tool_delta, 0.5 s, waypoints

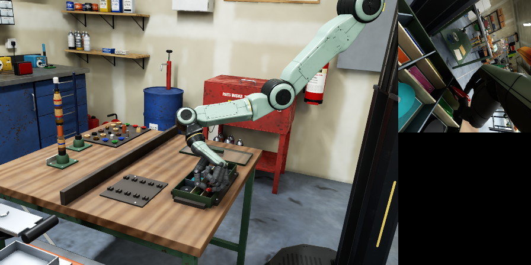R 59 519 943, -14 88 -45, 93 -3 -36, 4, tips 23 40 128, 24 71 131, 8 54 76, -13 51 68. Base. Camera 562, 2 32 95, 100 -5 0

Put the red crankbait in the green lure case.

R499500498500500500502t500499500i500501500m500499501r500500500 B500500500
